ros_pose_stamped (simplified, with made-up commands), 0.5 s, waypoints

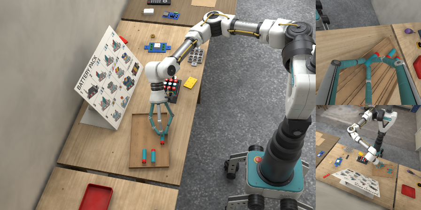R 588 110 821, -16 63 -76, 81 52 26, 19, tips 0 -16 199, 15 8 199, -13 8 199. Base. Camera 380 973 2176, 15 -60 -79, -98 -17 -6
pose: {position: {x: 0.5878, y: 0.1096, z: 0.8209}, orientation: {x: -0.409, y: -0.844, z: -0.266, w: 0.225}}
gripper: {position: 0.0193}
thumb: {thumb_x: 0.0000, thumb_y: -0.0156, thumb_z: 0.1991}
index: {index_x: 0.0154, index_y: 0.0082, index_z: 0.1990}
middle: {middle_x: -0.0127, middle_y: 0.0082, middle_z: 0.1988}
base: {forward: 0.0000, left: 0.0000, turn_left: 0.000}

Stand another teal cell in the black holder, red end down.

pose: {position: {x: 0.5867, y: 0.1064, z: 0.8615}, orientation: {x: -0.401, y: -0.850, z: -0.263, w: 0.220}}
gripper: {position: 0.0000}
thumb: {thumb_x: 0.0000, thumb_y: -0.0064, thumb_z: 0.1960}
index: {index_x: 0.0038, index_y: 0.0010, index_z: 0.1954}
middle: {middle_x: -0.0007, middle_y: -0.0006, middle_z: 0.1938}
base: {forward: -0.0002, left: 0.0001, turn_left: 0.000}
